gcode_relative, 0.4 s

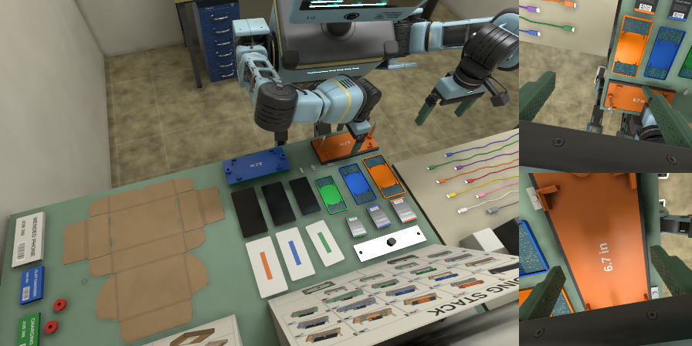R 305 53 40, 1 0 -100, -99 -16 0, 100. L 428 214 268, 0 0 -100, 12 -99 0, 110. Base. Camera 901 -342 867, -52 7 -85, 14 99 0

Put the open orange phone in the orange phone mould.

T1 G91 G1 X17.1 Y-28.7 Z69.7 A-0.1 B0.0 C17.9 S97.4
T2 G91 G1 X5.1 Y-15.0 Z-38.3 A0.1 B0.0 C29.6 S103.5
